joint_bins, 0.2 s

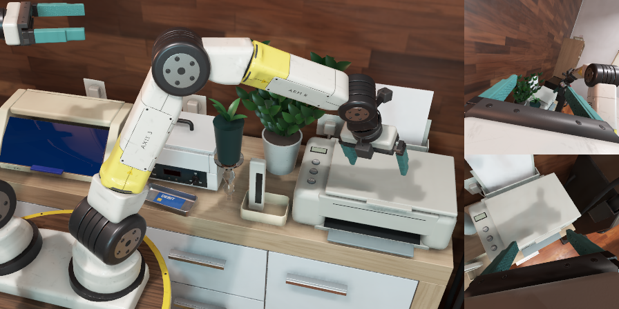R joints 24 17 -48 92 33 47 -70, 409 -686 277, 38 -28 -88, -28 -94 17, 110. L joints -17 -39 -7 131 72 51 93, 339 -21 583, 46 -89 -7, -89 -46 1, 110. Camera -625 -612 1103, 75 20 -63, 26 -97 0

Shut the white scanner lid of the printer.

done
